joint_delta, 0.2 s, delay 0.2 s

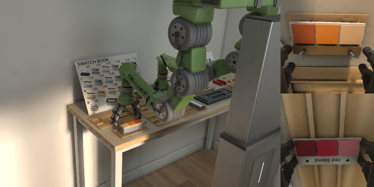R joints -8 15 31 46 143 113 -31, 576 -132 14, 0 0 -100, -100 -3 0, 116, tips 18 -66 147, 18 66 147, -18 66 147, -18 -66 147. L joints 0 -8 28 90 125 141 36, 448 200 43, 0 0 -100, -2 100 0, 126, tips 18 72 146, 18 -72 147, -18 -71 147, -18 72 147. Torso joints 759. Base. Camera -585 902 711, 73 -56 -39, -59 -81 4

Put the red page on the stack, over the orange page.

R500491523508483532488485t500506501i500492503m500491502r500509502 L502490533499465545468500t500500500i500500500m500500500r500500500 B500500500
